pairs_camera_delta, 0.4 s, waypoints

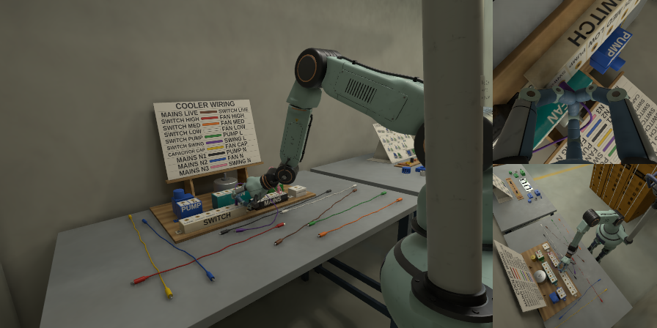R -42 138 998, -73 44 51, -51 -86 2, 0, tips 0 -7 130, 8 3 134, -8 2 134. Base. Camera 1227, -6 -97 -22

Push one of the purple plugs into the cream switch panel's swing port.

position x=+0 y=+11 z=+3 rotation rx=-0.6 ry=+0.2 rz=-0.5 grip=+5 thumb thumb_x=+0 thumb_y=+8 thumb_z=-6 index index_x=-21 index_y=-10 index_z=-18 middle middle_x=+22 middle_y=-10 middle_z=-19 | base forward=+0 left=+0 turn_left=+0.0
